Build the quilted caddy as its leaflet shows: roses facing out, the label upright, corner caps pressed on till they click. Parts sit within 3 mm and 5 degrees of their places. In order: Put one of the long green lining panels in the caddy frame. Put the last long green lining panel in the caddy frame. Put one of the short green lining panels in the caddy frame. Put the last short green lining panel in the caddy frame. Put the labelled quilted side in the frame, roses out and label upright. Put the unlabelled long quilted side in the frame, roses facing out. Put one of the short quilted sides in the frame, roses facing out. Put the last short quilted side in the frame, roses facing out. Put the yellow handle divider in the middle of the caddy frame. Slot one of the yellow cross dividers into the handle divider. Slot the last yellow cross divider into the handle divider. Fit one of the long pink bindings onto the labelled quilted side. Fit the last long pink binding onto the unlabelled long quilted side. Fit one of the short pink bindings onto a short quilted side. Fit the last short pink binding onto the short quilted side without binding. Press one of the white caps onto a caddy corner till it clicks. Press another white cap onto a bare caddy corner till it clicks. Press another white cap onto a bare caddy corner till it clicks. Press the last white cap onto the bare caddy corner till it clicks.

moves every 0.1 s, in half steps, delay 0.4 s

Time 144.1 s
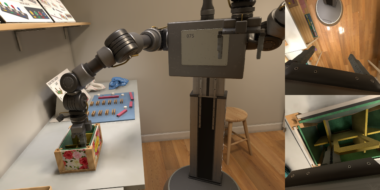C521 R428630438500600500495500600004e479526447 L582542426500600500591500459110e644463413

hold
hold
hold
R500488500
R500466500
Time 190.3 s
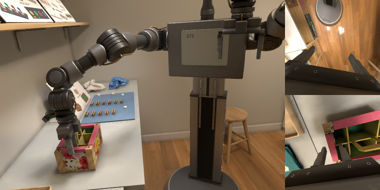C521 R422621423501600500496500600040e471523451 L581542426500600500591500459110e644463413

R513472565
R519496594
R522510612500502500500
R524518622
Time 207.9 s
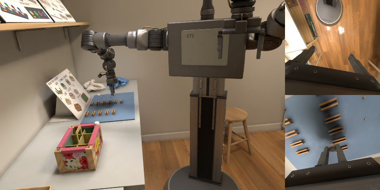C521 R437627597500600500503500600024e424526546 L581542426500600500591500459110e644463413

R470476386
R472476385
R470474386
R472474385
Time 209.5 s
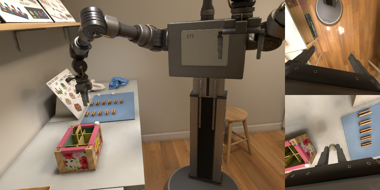C521 R414607506500600500504500600024e453501471 L582542426500600500591500459110e644463413

R478494409
R484508434
R489518459
R496520485
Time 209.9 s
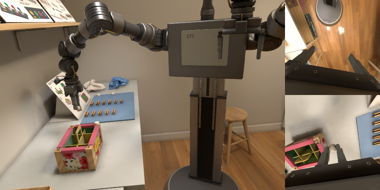C521 R408602484500600501504499600024e458499467 L582542426500600500591500459110e644463413

R497512497
hold
hold
hold
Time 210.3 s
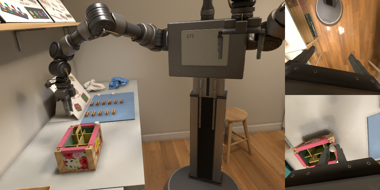C521 R405604472500600501504499600024e458502465 L582542426500600500591500459110e644463413

R502524499
R501548502
R501562502
R498554501
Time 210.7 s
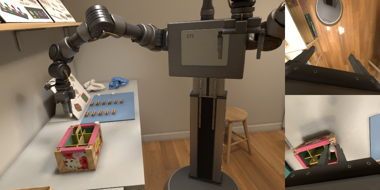C521 R405605472500600500504500600024e458503465 L582542426500600500591500459110e644463413

R500540500
R502526501
R502516499
R500516500
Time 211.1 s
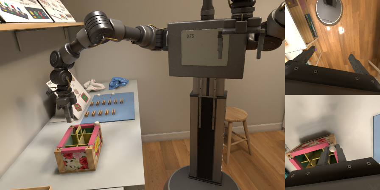C521 R405615472500600500503500600024e456510465 L581542426500600500591500459110e644463413

R500518500
R502518499
hold
hold
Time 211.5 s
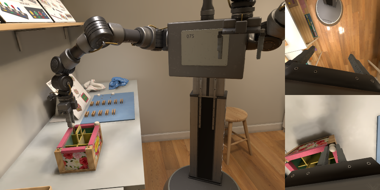C521 R405619472500600500504500600024e455513464 L582542426500600500591500459110e644463413

hold
R502506499
R502498499
R502496499
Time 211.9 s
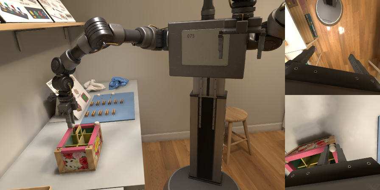C521 R404619472499600500504500600024e455514464 L582542426500600500591500459110e644463413

hold
hold
R502496499500500500516
R502496499
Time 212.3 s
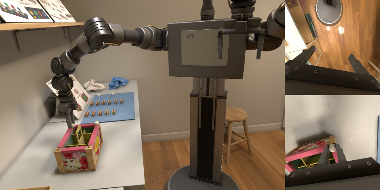C521 R404619472500600500504500600024e455513464 L581542426500600500591500459110e644463413

hold
hold
R501496502
R501482504
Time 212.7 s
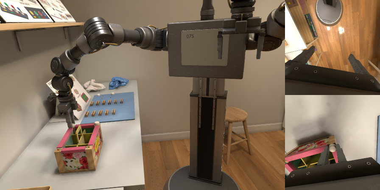C521 R405619472500600500504500600034e455513464 L581542426500600500591500459110e644463413

R501466510
R504462532
R508470562500498500500
R512488592e483484521
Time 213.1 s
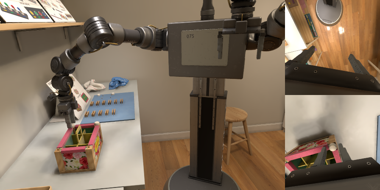C521 R405618472500600500504500600040e456512464 L581542426500600500591500459110e644463413

R513502612500496500500
R514512623500494500500
R515514624500492500500
R516512622500492500500
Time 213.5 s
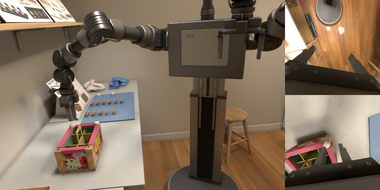C521 R406612480500600500503500600040e456508465 L582542426500600500591500459110e644463413

R516512622502492499500
R515512620502494499500
R516514622502494499500e449516565
R517512624500492500500
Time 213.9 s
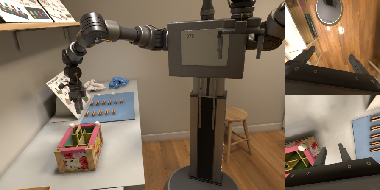C521 R409614506500600500498500600040e447509473 L581542426500600500591500459110e644463413

R516512622499492498500
R515512624500492500500
R516512622500492500500
R516512622500492500500
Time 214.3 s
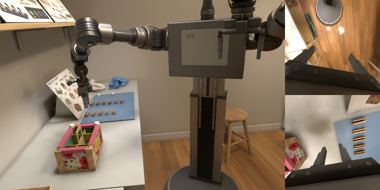C521 R412617529500600500493500600040e438512486 L581542426500600500591500459110e644463413

R516512622500492500500
R514512623500494500500
R516512622500494500500
R516512622500492500500
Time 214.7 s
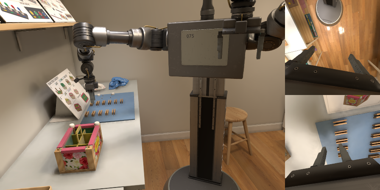C521 R415619553500600500488500599040e429517503 L582542426500600500591500459110e644463413

R516512622500492500500
R516512622500492500500
R515512620502492499500
R516512622502492501500
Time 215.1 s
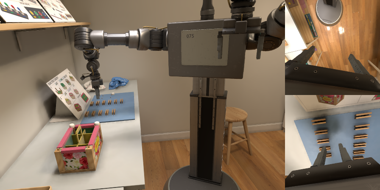C521 R418621574500600500484500599040e424521519 L581542426500600500591500459110e644463413

R515512620501494502500
R516512622501494502500
R516512622500492500500
R515512620500492500500
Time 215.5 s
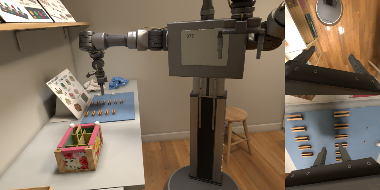C521 R421624601501600500477500597040e424527546 L581542426500600500591500459110e644463413

R516512622500492500500
R515512620501494502500
R515514618
R513520604501498502500
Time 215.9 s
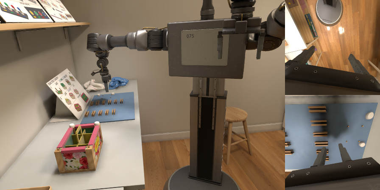C521 R424627624501600500473501596040e430532570 L581542426500600500591500459110e644463413

R511528586
R506532554
R501530527
R498520507
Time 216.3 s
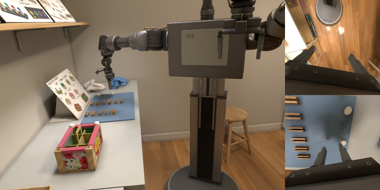C521 R427630647501600500470501595040e445538594 L581542426500600500591500459110e644463413

hold
hold
hold
hold
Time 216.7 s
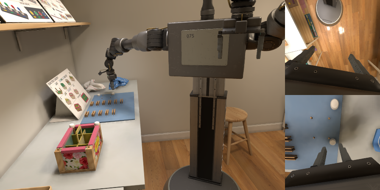C521 R428635655500600500469501595040e456544604 L582542426500600500591500459110e644463413

R500512500
R498526501
R498538501
R498540501
R500534500
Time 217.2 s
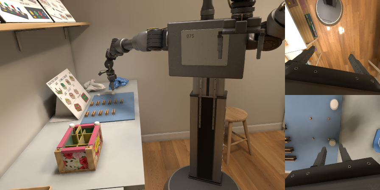C521 R428636655500600500469500595040e456544604 L582542426500600500591500459110e644463413

R500524500
hold
hold
R498500501
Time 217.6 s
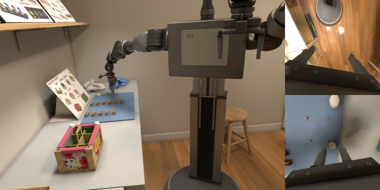C521 R428643655500600500469500595040e460550606 L581542426500600500591500459110e644463413

hold
R500500500
R502500499500500500460
hold
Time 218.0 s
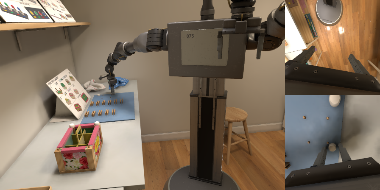C521 R428645655500600500469500595040e461552607 L582542426500600500591500459110e644463413

hold
hold
hold
hold
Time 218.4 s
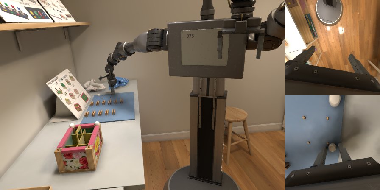C521 R428645655500600500469500595039e461552606 L581542426500600500591500459110e644463413

R499490498
R501472496
R502460475
R502454446
R500458415
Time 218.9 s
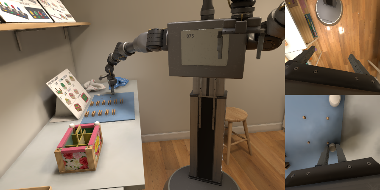C521 R428645655500600500469500595024e461552606 L582542426500600500591500459110e644463413

R503466396
R506474383
R509478378
R509480378
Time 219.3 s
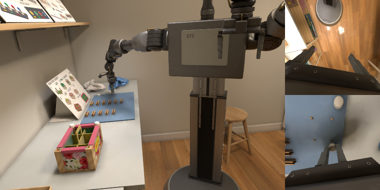C521 R428638648499600500469500595024e444541593 L582542426500600500591500459110e644463413

R508482376
R506482376
R506480376
R506480376
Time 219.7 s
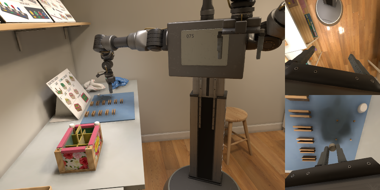C521 R429633629499600501469499595024e433533576 L581542426500600500591500459110e644463413

R507480378
R507482380
R505480379e500454401
R504480377e506454399
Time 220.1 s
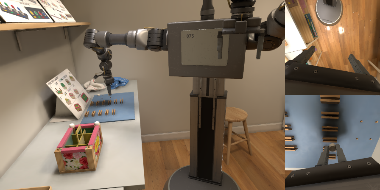C521 R430629606500600500469499595024e426524556 L581542426500600500591500459110e644463413

R507480378e512456399
R507480380e519464392
R505480379e526474379
R505480381
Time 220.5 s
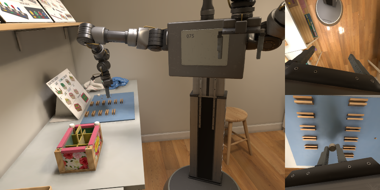C521 R431625582500600500469500595024e424516536 L582542426500600500591500459110e644463413

R507482378
R507480380
R505480381
R505480381
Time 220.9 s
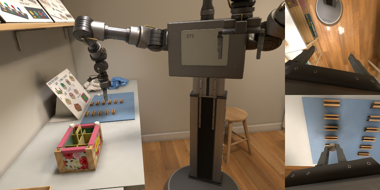C521 R432621556500600500469500595024e429508508 L582542426500600500591500459110e644463413

R505480381e571470402
R505480381e575472410
R505480381e579470417
R507480378e583474424
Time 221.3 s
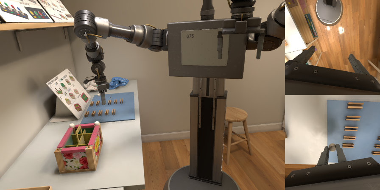C521 R433617532500600500469500595024e440502487 L581542426500600500591500459110e644463413

R507480378e583476432
R505480381e582478441
R505480379e578480450
R505480381
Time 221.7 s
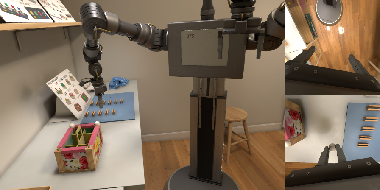C521 R434613509500600500469500595024e455497470 L581542426500600500591500459110e644463413

R505480379e575496455
R505480381e576514451
R507480378e569518457
R507480380
